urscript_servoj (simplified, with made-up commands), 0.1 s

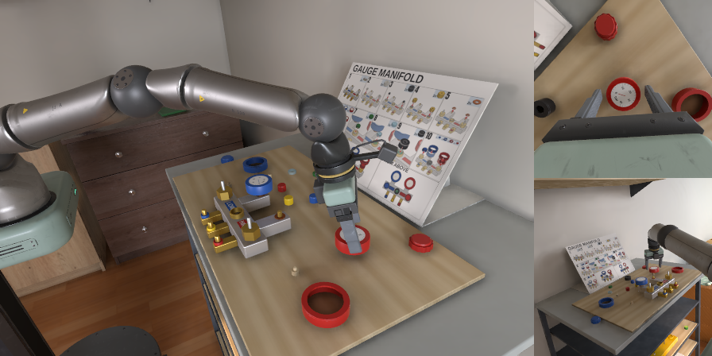R joints 23 74 -48 39 51 65 -16, 661 -464 54, 19 -14 -97, -60 -80 0, 78. Torso joints 505. Camera 349 -864 439, 32 83 -46, 91 -41 -11
servoj([0.3948, 1.2935, -0.8401, 0.6854, 0.8838, 1.1428, -0.2772])
rq_move(75)
set_torso([0.505])

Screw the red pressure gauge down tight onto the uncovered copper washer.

servoj([0.3987, 1.3133, -0.8307, 0.6809, 0.8854, 1.1233, -0.2771])
